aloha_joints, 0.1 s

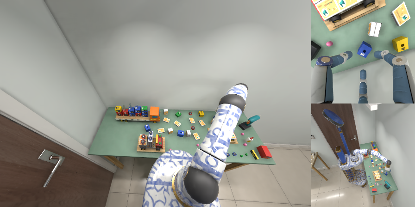R joints 28 64 -18 51 17 66 -82, 571 -366 103, 1 0 -100, 78 63 0, 60, tips 0 -38 146, 33 19 146, -33 19 146. Torso joints 578. Base. Camera 18 156 800, 66 4 -75, 6 -100 0
[0.494, 1.124, -0.306, 0.896, 0.305, 1.149, -1.439, 0.42, 0.000, -0.038, 0.146, 0.033, 0.019, 0.146, -0.033, 0.019, 0.146, 0.578, 0.000, 0.000, 0.000]

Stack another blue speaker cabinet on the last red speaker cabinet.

[0.494, 1.124, -0.305, 0.904, 0.306, 1.141, -1.441, 0.43, 0.000, -0.038, 0.146, 0.033, 0.020, 0.146, -0.033, 0.019, 0.146, 0.578, 0.000, 0.000, 0.000]
